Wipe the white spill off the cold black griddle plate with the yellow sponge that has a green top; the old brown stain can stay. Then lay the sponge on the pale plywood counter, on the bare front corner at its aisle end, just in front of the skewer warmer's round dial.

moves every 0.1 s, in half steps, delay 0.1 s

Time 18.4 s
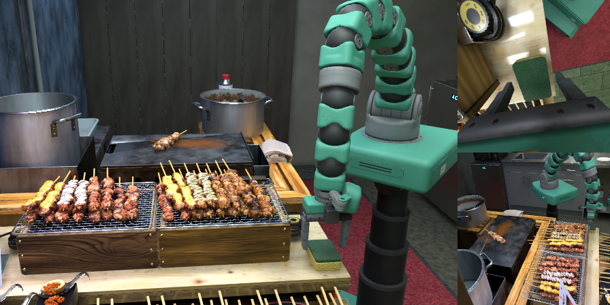C520 R560645497500600500600500509100e572526519

R522416521
R526418525500500500508e497434569
R526424525
R522436521501500499503
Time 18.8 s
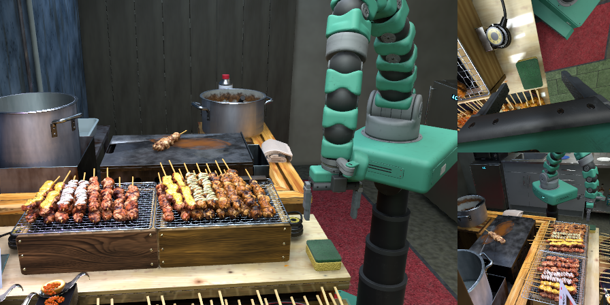C520 R565627503499600499600501509110e577511530

R517454514
R511474508
hold
hold
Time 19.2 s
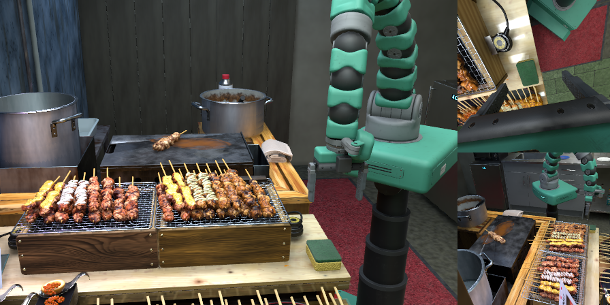C520 R566622504500600499600500509110e579505535

hold
hold
hold
hold
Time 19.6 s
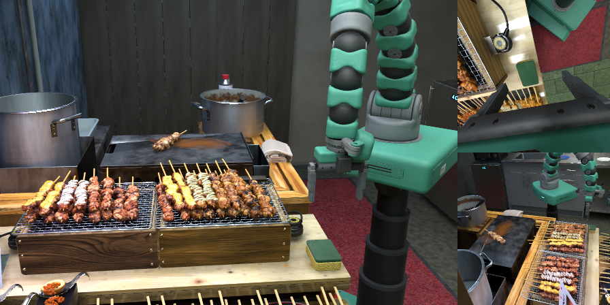C520 R566622504500600499600500509110e579506534

hold
hold
hold
hold
